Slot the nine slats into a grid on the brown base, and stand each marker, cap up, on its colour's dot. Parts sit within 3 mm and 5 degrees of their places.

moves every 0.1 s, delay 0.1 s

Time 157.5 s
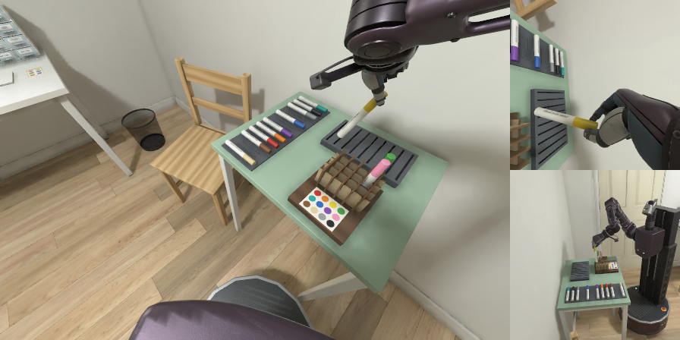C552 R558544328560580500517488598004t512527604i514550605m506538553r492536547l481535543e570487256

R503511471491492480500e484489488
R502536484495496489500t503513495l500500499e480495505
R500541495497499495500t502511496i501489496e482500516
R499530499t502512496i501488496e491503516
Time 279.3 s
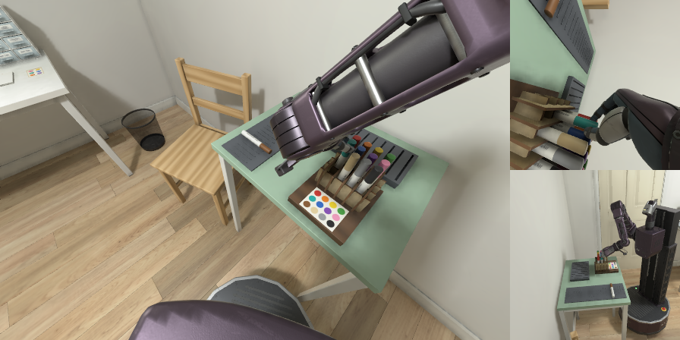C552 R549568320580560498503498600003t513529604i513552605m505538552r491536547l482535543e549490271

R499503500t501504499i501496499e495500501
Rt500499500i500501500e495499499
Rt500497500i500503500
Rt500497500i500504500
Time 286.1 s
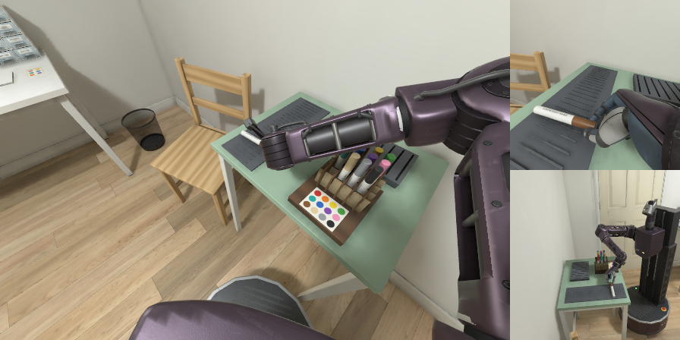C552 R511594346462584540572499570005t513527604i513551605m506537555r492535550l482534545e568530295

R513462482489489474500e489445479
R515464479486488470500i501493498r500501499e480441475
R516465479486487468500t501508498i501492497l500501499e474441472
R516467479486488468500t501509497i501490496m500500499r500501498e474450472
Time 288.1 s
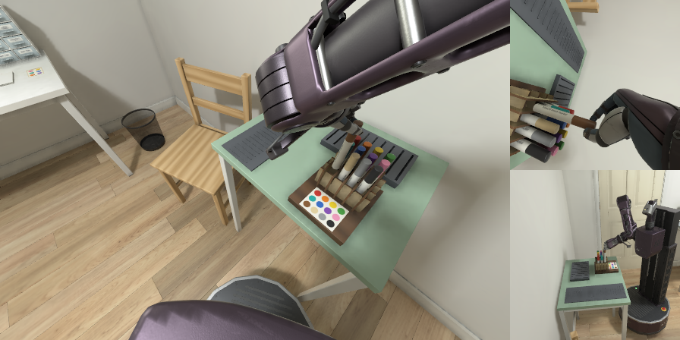C552 R544552316581558498504498600005t513527604i513551605m506537554r492536548l482535544e545481258

R499500500
R500499500500500501500
R503499501500500503500
R504500501500500504500
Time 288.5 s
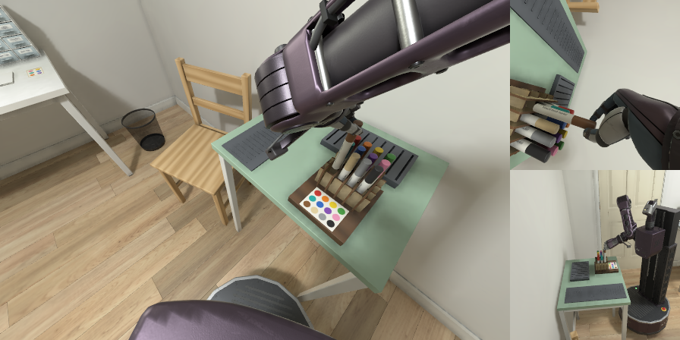C552 R545552316581559498504498600005t513527604i513551605m506537555r492536548l482535544e546481257

R503503500
R500505500
R499506500
R499506500
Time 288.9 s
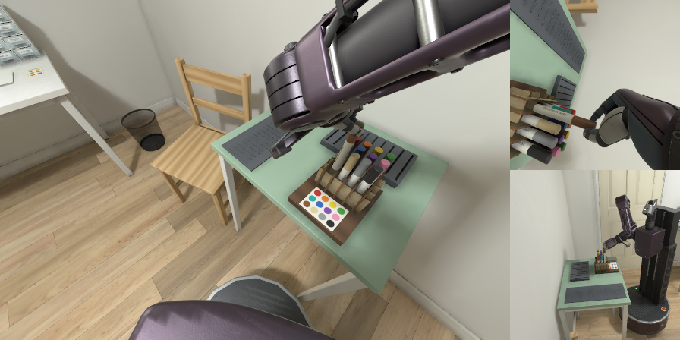C552 R545553316579561498504498600005t513527604i513551605m506537555r492536548l482535544e547482258

R499507500
R499507500
R499507500
R500506500
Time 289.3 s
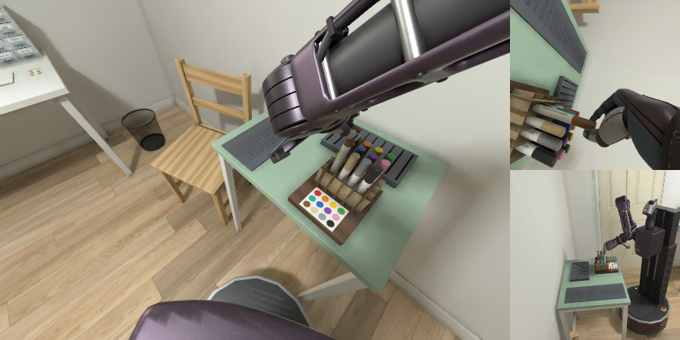C552 R545556316579561498504498600005t513527604i513551605m506537555r492536548l482535544e547482259

R500505499
R499503500
hold
R499500500
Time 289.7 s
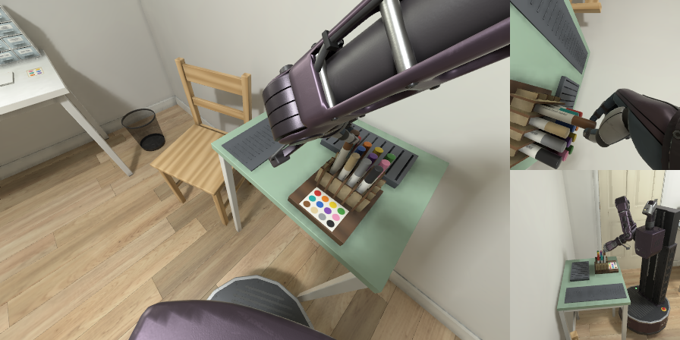C552 R546557316579561498504498600005t513527604i513551605m506537555r492536548l482535544e546483261

hold
hold
R499506500
R499514500
R498520499
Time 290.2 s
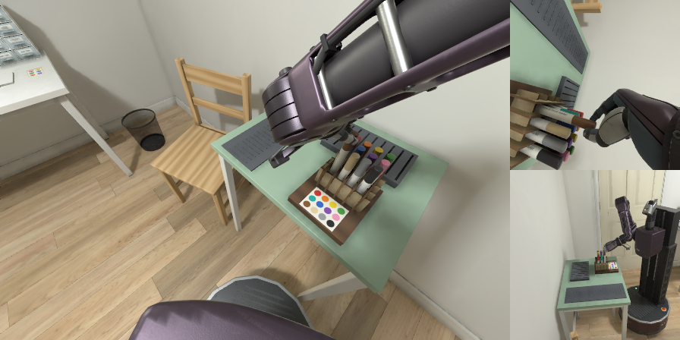C552 R546560316579561498504498600005t513527604i513551605m506537555r492536548l482535544e546484262

R498521499e503512520
R499518499e505512519
R500515500
R500510500
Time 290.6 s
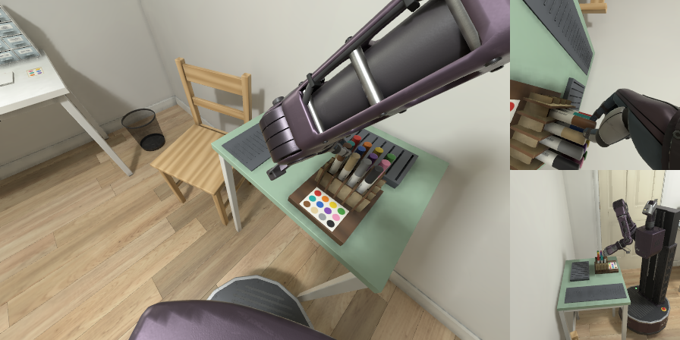C552 R545566316579561498504498600005t513527604i513551605m506537555r492536548l482535544e546487267

R499507500t501505499r500500501
Rt500502499i500498499r500500501
R499502500t500499500i500501500r500500499
Rt500497500i500503500r500500499
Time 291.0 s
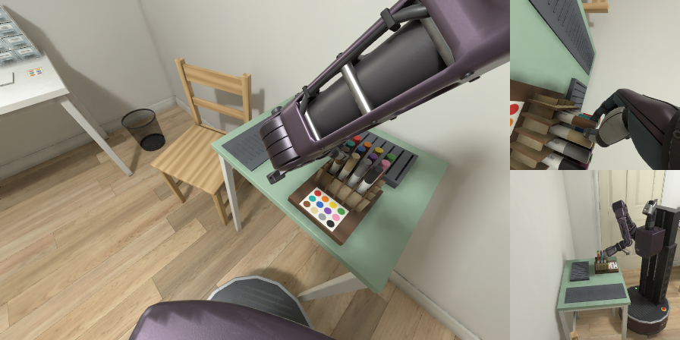C552 R545568316579561498504498600006t513526604i513552605m506538555r492536549l482535544e546489270

Rt500497500i500503500
hold
Ri500502500m500500502r500500501l500499501
Rt500499500m500501503r500497503l500500503
Rm500499505r500499505l500499504
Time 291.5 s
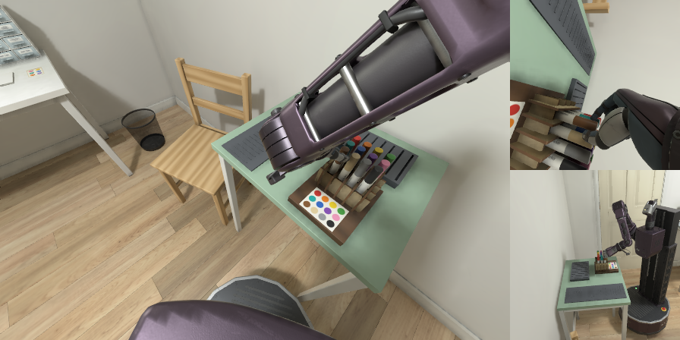C552 R545569316579561498504498600010t513523604i513555605m506537555r492536548l482535544e546489270

Rm500500503
Rr500500503
Ri499500500m499500502l500500501
R498495500r500500502l500500501
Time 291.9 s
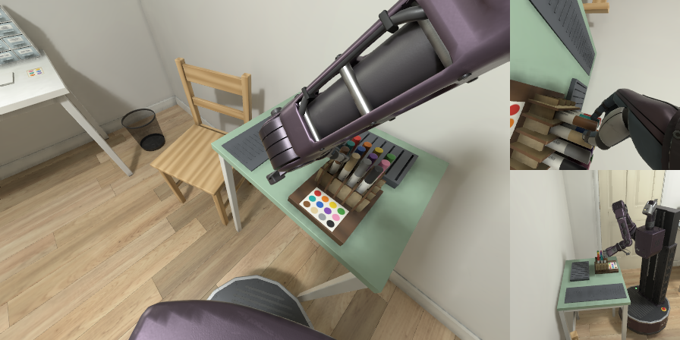C552 R545569316579561498504498600011t513523604i513556605m506537559r492534553l482534548e546489270

R494483500l500500501
R488468500m500500501l500499502e497486478
R481454500m500500501e492481469
R475444500t500490500i500509500m500500501e487480464
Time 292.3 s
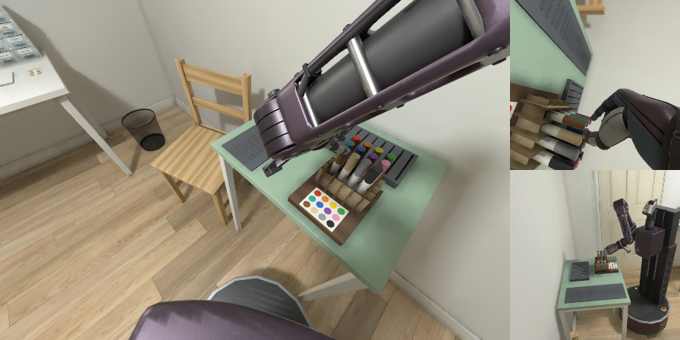C552 R543561316579561498504498600011t513523604i512556605m505537561r492534555l482533550e546486266

R472440500m500500501e488484467
R474445500e491489474
R478454500e492493481
R485467500e491495487
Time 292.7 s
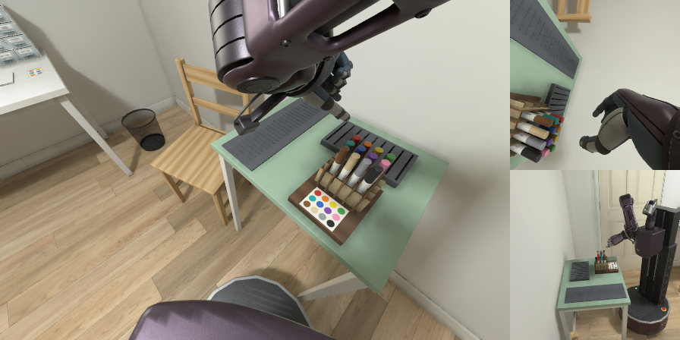C552 R532538316579561498503498600025t513513604i513565605m505537562r492534555l482533550e541479253

R491482500
hold
hold
hold
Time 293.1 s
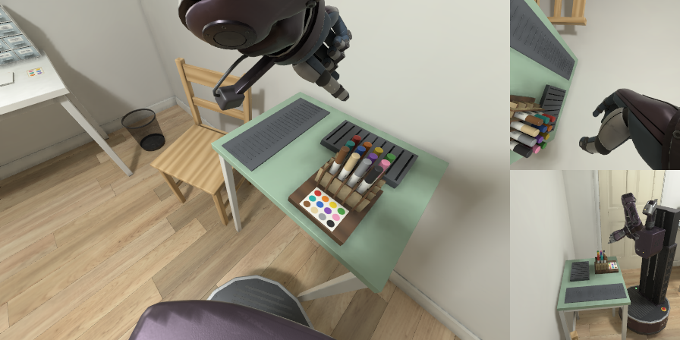C552 R530533316579561498504498600025t513513604i513565605m505537562r492534555l482533550e540479251

hold
hold
hold
hold
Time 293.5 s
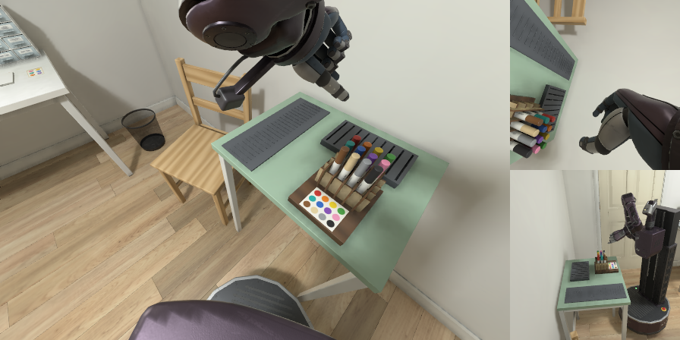C552 R530534316579561498504498600025t513513604i513565605m505537562r492534555l482533550e540479251

hold
hold
hold
hold
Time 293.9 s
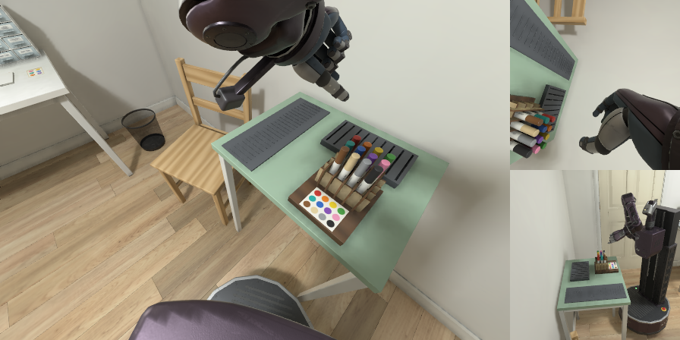C552 R530534316579561498504498600025t513513604i513565605m505537562r492534555l482533550e540479251

done
